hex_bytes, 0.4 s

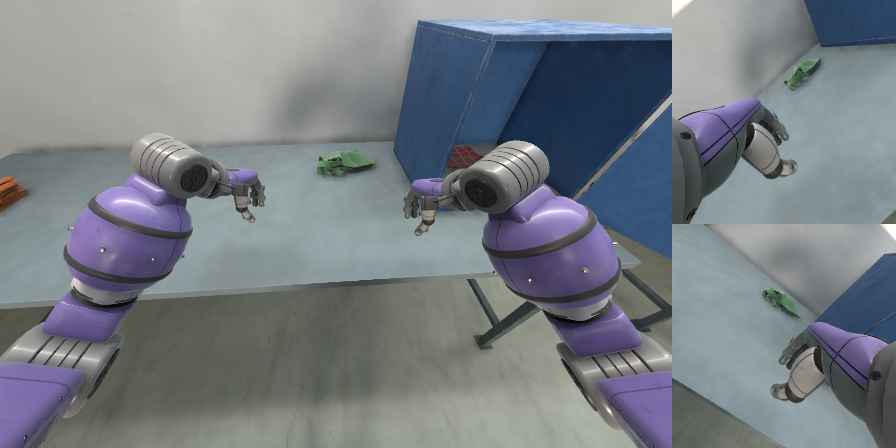R 173 343 352, -1 100 7, -14 -7 99, 33, tips 15 22 124, 21 71 125, 4 71 125, -13 71 122. L -187 343 392, 2 99 10, -13 10 -99, 34, tips 15 -23 124, 21 -71 125, 4 -71 125, -13 -72 122. Base. Head 0 45. Camera 1305, 0 71 71, 100 0 0

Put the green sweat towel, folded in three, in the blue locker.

800800800800800800A59800800800800800800800800800800800800800800800800800800A6A8008008008008008008008008008008008008CD85E7E5800800
